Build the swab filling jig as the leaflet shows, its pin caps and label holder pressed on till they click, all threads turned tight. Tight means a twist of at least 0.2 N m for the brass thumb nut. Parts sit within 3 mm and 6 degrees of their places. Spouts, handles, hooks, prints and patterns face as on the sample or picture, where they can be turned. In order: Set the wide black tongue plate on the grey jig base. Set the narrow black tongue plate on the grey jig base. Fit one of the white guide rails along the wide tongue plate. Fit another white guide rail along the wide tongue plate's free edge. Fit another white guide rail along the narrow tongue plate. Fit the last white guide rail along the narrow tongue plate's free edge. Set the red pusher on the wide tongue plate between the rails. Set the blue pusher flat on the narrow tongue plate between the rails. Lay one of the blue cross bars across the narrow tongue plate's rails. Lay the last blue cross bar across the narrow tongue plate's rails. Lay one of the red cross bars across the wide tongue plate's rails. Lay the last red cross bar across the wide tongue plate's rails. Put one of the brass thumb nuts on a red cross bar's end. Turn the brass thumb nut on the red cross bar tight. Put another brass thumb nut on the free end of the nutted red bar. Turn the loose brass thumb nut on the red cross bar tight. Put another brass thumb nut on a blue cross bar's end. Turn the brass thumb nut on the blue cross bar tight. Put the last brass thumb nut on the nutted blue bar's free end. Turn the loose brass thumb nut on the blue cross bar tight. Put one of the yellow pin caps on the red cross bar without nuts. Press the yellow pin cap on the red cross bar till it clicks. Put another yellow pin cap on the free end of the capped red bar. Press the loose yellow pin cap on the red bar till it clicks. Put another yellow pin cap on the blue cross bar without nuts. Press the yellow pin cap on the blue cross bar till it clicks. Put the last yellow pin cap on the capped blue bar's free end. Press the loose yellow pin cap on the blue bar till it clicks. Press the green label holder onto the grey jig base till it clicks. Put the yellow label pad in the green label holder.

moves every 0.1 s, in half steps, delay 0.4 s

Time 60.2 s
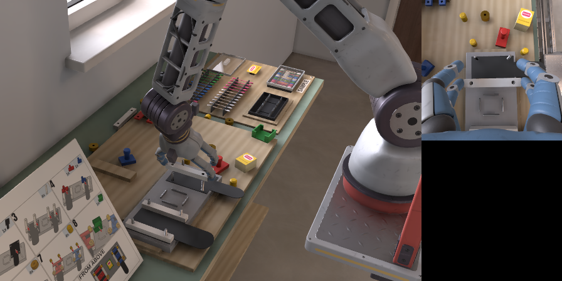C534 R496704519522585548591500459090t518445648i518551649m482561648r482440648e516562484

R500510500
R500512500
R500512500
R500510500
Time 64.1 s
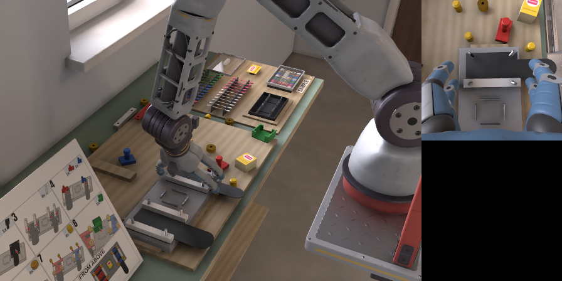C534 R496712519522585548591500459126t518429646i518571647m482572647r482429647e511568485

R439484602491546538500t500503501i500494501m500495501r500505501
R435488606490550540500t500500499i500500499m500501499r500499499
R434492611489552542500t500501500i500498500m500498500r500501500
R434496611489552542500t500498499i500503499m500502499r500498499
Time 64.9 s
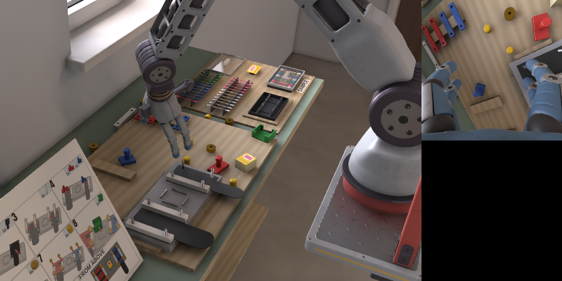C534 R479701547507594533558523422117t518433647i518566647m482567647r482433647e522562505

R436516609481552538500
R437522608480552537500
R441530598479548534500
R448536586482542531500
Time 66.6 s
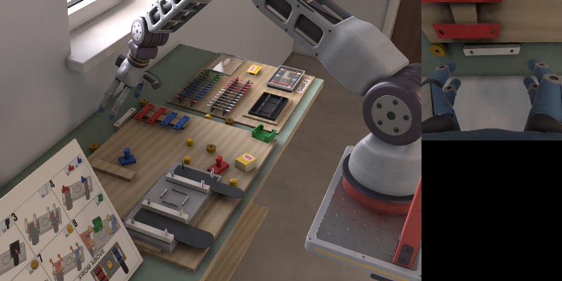C534 R446713600466593515461500408120t518432646i518568647m482568647r482432647e521595541

R500528500t500506502i500493502m500494502r500506502
R500516500t500501500i500499500m500499500r500501500
Rt500499500
Rt500502501i500495501m500495501r500505501
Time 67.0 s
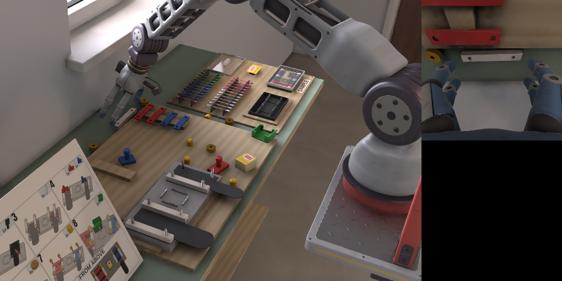C534 R446718600466593515461500408119t518433646i518568647m482568647r482432647e520599541

Rt500499499i500501499m500501499r500499499
Rt500503499i500498499m500498499r500502499
Rt500503499i500498499m500499499r500501499
Rt500504500i500496500m500497500r500503500
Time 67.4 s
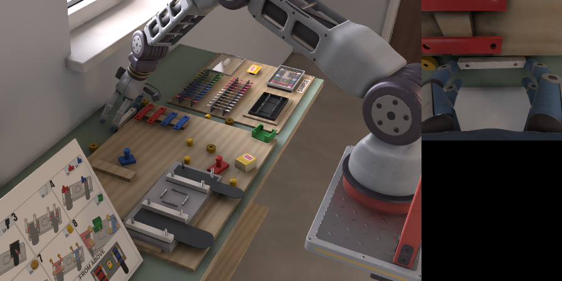C534 R446722600466593515461500408113t518436647i518565647m482565647r482435647e520602542

Rt500500501i500499500m500496500r500504500
Rt500498500i500501500m500496500r500504500
Rt500499500i500499500m500499500r500501500
Rt500505501i500492501m500495501r500504501
Rt500510501i500486501m500490501r500510501
Rt500511501i500485502m500488501r500512501
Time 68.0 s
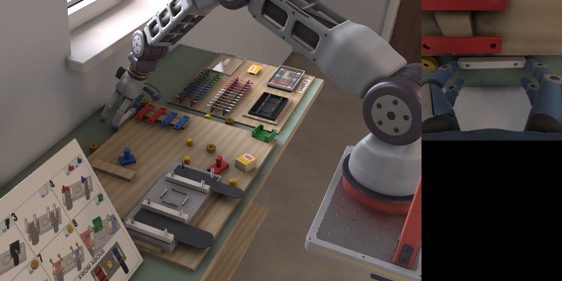C534 R446722600466593515461500408108t518438647i518562647m482560647r482440647e520602542

Rt500511501i500485502m500490501r500510501
Rt500511501m500494500r500506500
Ri500484501
Rt500508501i500487502m500501500r500499500
Rt500506501i500490501m500505500r500495500
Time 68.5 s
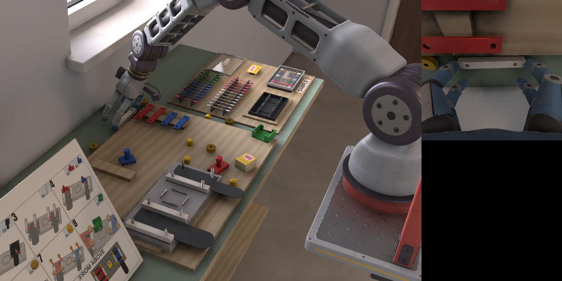C534 R446722600466593515461500408105t518439647i518560647m482551648r482449648e520602542

R500496500t500505501i500493501m500508500r500492500
R501476498t500504500i500494500m500507499r500493499
R504454495498502499500i500495501m500506499r500495499
R516438479497512498500t500503500r500496499
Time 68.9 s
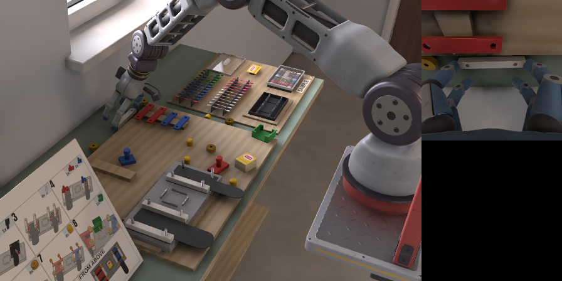C534 R446722600466593515461500408105t518439647i518561647m482546648r482454648e520602542

R533436460494526495500i500495501m500503500
R552440434490544493500i500495501m500502500r500498500
R567454418488556489500t500505501i500493501m500499500r500501500
R572466407490560490500t500509502i500487502m500492501r500507501
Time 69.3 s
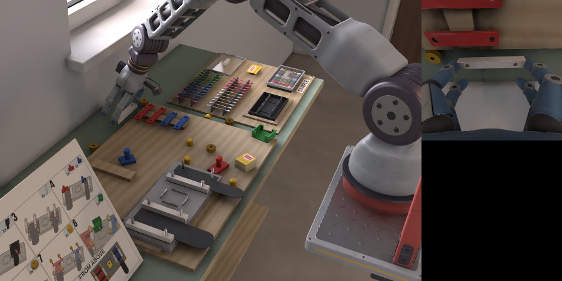C534 R447716600466593515460500408106t518439646i518561646m482554647r482446647e521598541

R575474406492562491500t500511502i500483502m500489501r500511501
R575482406494562491500t500512501i500482501m500489500r500511500
R574486408497562490500i500483501m500494500r500506500
R572492411500562493500t500509501i500487501m500501500r500499500
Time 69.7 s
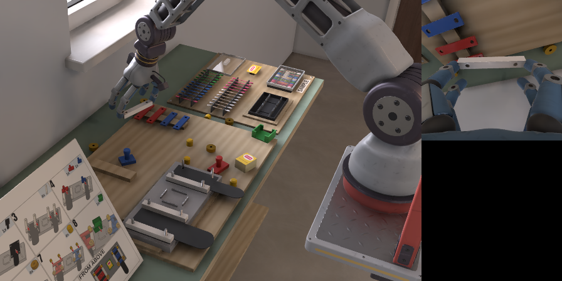C534 R458705586477595518433498426106t518439646i518561646m482555647r482445647e524580533

R570494413502562494500t500508501i500489501m500505500r500495500
R570498413504560495500t500506501i500491501m500507500r500494500
R572500411507562498500i500492501m500506499r500494499
R572504411510562497500t500505500i500493501m500505499r500495499
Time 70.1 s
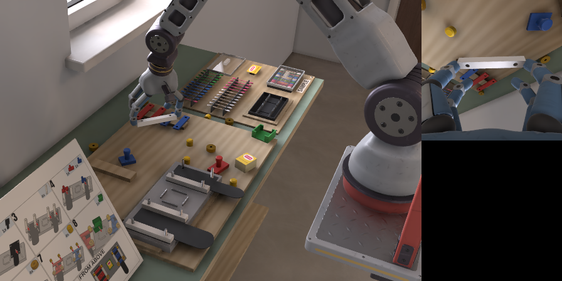C534 R474701567491597523408500462105t518439647i518560646m482544648r482455648e527566521

R572508411511562498500m500504499
R568514419513556500500i500494501r500497500
R554520435512544501500m500502500
R535522456507530500500t500504501
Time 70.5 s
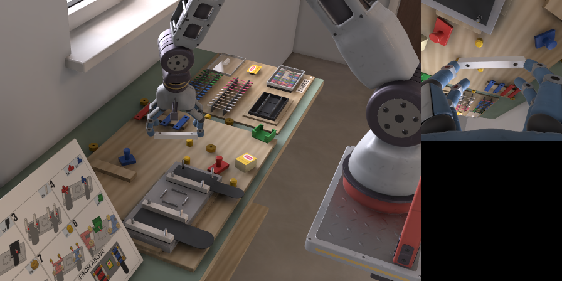C534 R489701549504596529400503504106t518439647i518561646m482551648r482449647e528559510

R518514479503516500500
hold
Rt500508501i500489501m500496500r500504500
Rt500511501i500484501m500491500r500509500
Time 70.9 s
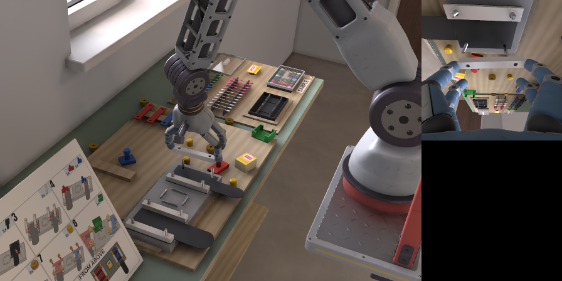C534 R501704534514593534408501538106t518439646i518561646m482554647r482445647e525557501

Rt500511501m500491500
R500502500t500509501i500487502m500497501r500503501
R502504501t500508501i500490501m500502500r500498500
R502508501t500507501i500491501m500505500r500495500
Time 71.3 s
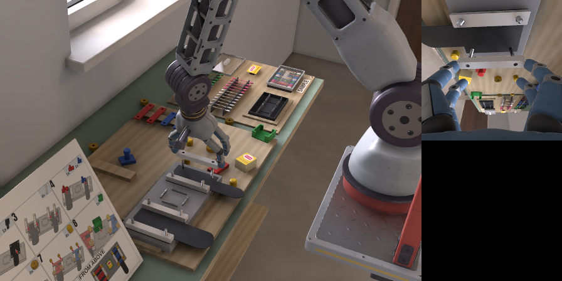C534 R503705532516593534409500542105t518439646i518561646m482553647r482447647e524558499

R500510500t500506501i500492501m500505500r500495500
R500512500t500505501i500493501m500504500r500496500
R500512500m500503500r500497500
R500510500i500494501
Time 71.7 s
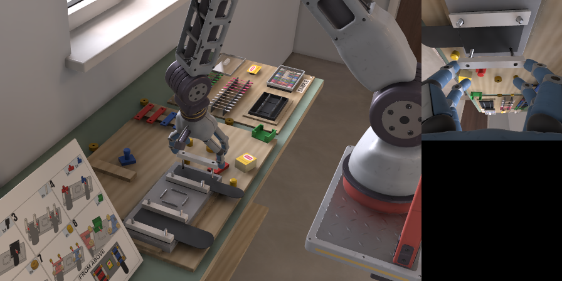C534 R503706533516593534409501542105t518439646i518561646m482548647r482451647e523558500

R498510499t500505500m500502499
R500510500r500498499
R500512500t500504501
R500512500t500504501i500494501m500501500
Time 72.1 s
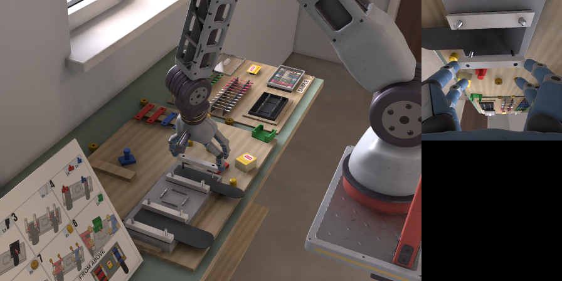C534 R503708533516593534409501542106t518439646i518561646m482553647r482447647e522560500

R500512500
R500510500
R500510500t500506501i500492502m500498501r500502501
R500510500t500508501i500489502m500495501r500505501
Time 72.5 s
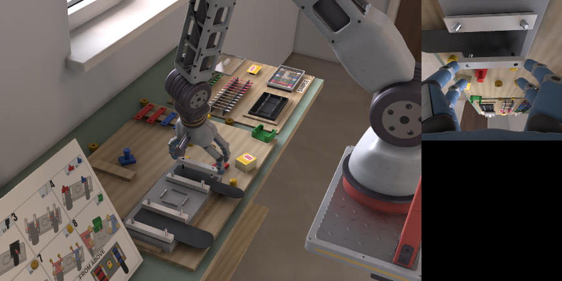C534 R503710533516593534409501542106t518439646i518561646m482554647r482445647e521561501

R500510500500498500500i500488502m500494501r500506501
Rt500511501i500483501m500491500r500509500
Ri500485501m500494500r500506500
Rt500508501i500488501m500499500r500501500
